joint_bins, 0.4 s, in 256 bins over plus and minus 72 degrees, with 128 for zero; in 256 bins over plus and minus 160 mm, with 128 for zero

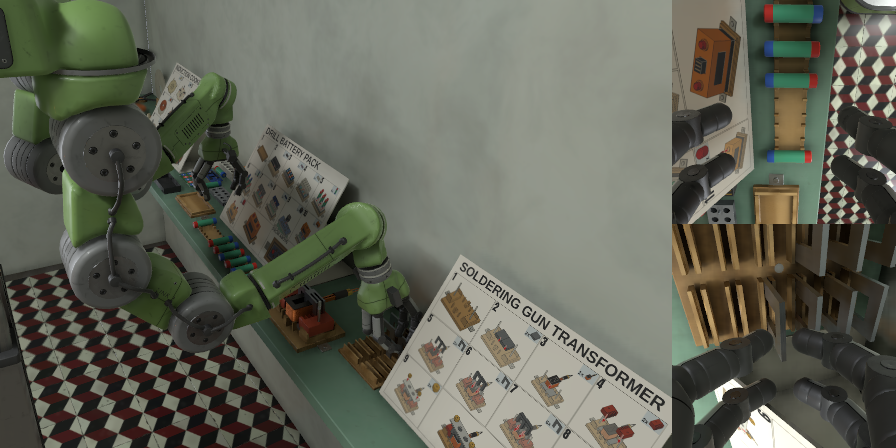R joints 0 -7 38 81 129 117 139, 549 -251 85, 29 -20 -94, 96 0 29, 11, tips 18 -14 146, 18 13 147, -18 14 146, -18 -13 146. L joints 25 -15 67 66 105 164 80, 442 369 154, 0 0 -100, -100 1 0, 66, tips 18 41 146, 18 -41 146, -18 -41 146, -18 41 147. Torso joints 744. Base. Camera -44 -915 787, 49 74 -47, 85 -52 6

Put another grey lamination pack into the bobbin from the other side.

129 130 125 126 131 124 130 22 128 128 128 128 128 128 128 128 128 128 128 128 128 128 128 128 128 128 128 134 128 128 128 128 128 128 128 128 128 128 128 128 128 128 128 128
